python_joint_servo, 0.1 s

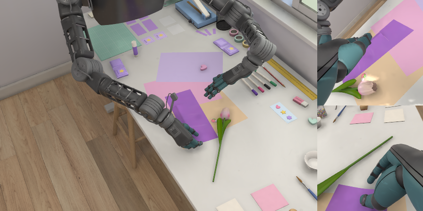R joints 55 6 -51 55 55 -48 46, 697 63 767, -13 65 -75, 99 2 -15, 13, tips 15 27 125, 15 66 125, 6 43 74, -10 40 66. L joints 48 38 -31 76 88 -96 -73, 571 256 827, 2 -3 -100, 11 99 -3, 30, tips 55 -104 74, 27 -145 95, 5 -153 102, -17 -145 97. Torso joints 302. Base. Camera 1622 -254 1953, -69 14 -71, 30 95 -11
right.servo_j([0.956, 0.111, -0.889, 0.960, 0.953, -0.840, 0.801])
right.gripper.move(0.013)
right.move_thumb(0.015, 0.027, 0.125)
right.move_index(0.015, 0.066, 0.125)
right.move_middle(0.006, 0.043, 0.074)
right.move_ring(-0.010, 0.040, 0.066)
left.servo_j([0.842, 0.655, -0.549, 1.328, 1.542, -1.679, -1.279])
left.gripper.move(0.030)
left.move_thumb(0.055, -0.104, 0.074)
left.move_index(0.027, -0.145, 0.095)
left.move_middle(0.005, -0.153, 0.102)
left.move_ring(-0.017, -0.145, 0.097)
torso.move(0.302)
base.move(0.000, 0.000, 0.000)

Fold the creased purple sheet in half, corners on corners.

right.servo_j([0.949, 0.103, -0.889, 0.939, 0.954, -0.824, 0.786])
right.move_thumb(0.015, 0.026, 0.125)
left.gripper.move(0.031)
left.move_middle(0.005, -0.153, 0.101)
